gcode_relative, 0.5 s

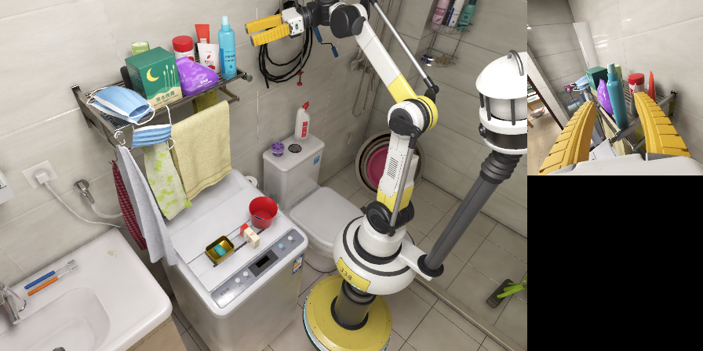R 162 -573 1613, 85 -48 -22, -49 -87 0, 72. Camera 855 252 2076, -47 -52 -71, -74 67 0

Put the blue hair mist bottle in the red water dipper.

G91 G1 X15.7 Y-9.8 Z-3.0 A0.0 B0.0 C0.0 S71.6
